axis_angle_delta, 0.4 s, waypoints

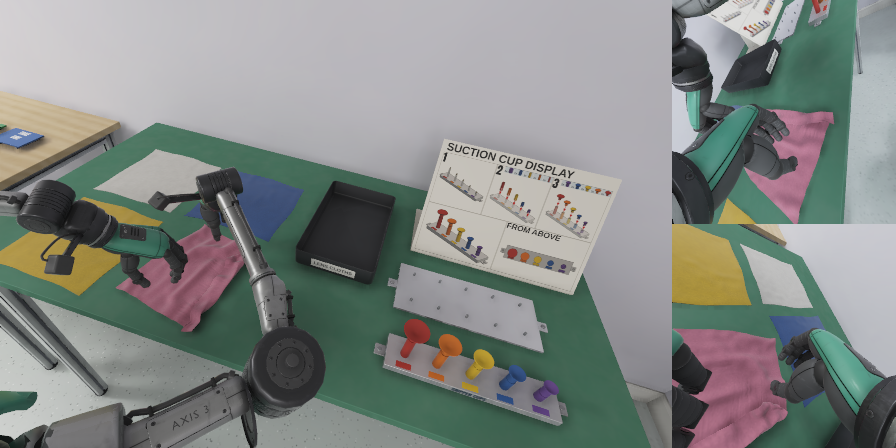R 600 -286 73, 0 0 -100, 91 41 0, 35, tips 15 22 125, 21 71 126, 4 72 125, -13 72 122, -28 74 109. L 447 -217 75, 1 0 -100, -35 94 -1, 34, tips 15 -22 124, 21 -72 125, 4 -71 125, -12 -72 121, -27 -74 109. Base. Camera 36 -489 619, 74 -10 -67, -4 -99 11

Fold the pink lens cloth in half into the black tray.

right position: 1.6 3.1 -1.4; rotation: 0.01 -0.02 -1.00 25.8; gripper: 3.5; thumb: 0.0 0.0 0.0; index: 0.0 0.0 0.0; middle: 0.0 0.0 0.0; ring: 0.0 -0.1 0.0; little: 0.0 0.0 0.0
left position: 2.6 3.8 -1.3; rotation: -0.03 -0.04 1.00 20.9; thumb: 0.0 0.0 0.0; index: 0.0 -0.1 0.0; middle: 0.0 0.0 0.0; ring: 0.0 0.1 0.0; little: 0.0 0.0 0.0
